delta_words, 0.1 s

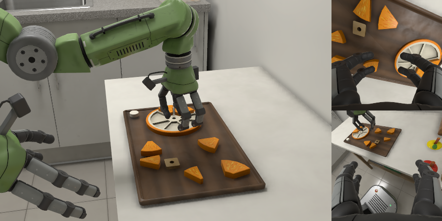R -169 344 481, 55 63 54, 62 13 -78, 126, tips 18 -74 147, 18 74 147, -18 74 147, -18 -74 147. L 27 447 827, 3 100 2, -44 -1 90, 54, tips 18 35 135, 18 -35 135, -18 -35 135, -18 35 134. Camera 518, -1 45 89, 100 2 0

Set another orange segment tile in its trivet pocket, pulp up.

R right 0 L right 17 down 4 near 51 tipaway 3 ccw 1 tipright 6 open 1t500500500i500500500m500500500r500500500
